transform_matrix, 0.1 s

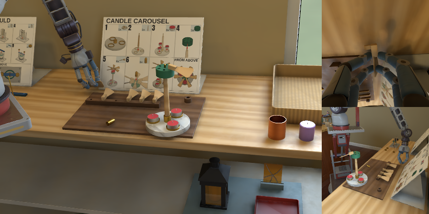R 620 453 42, 23 -15 -96, 71 71 6, 10, tips 18 -13 146, 18 13 147, -18 7 146, -18 -8 147. Base. Camera 59 -1078 731, 44 77 -45, 85 -52 -7
matrix: -0.671 0.706 0.227 0.620 0.692 0.706 -0.149 0.453 -0.265 0.057 -0.963 0.042; gripper: 0.010; thumb: 0.018 -0.013 0.146; index: 0.018 0.013 0.147; middle: -0.018 0.007 0.146; ring: -0.018 -0.008 0.147
base: 0.000 0.000 0.000

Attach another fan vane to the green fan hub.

matrix: -0.648 0.730 0.218 0.621 0.723 0.679 -0.127 0.445 -0.241 0.075 -0.968 0.072; gripper: 0.000; thumb: 0.018 -0.008 0.144; index: 0.018 0.003 0.143; middle: -0.018 0.000 0.143; ring: -0.018 0.000 0.143
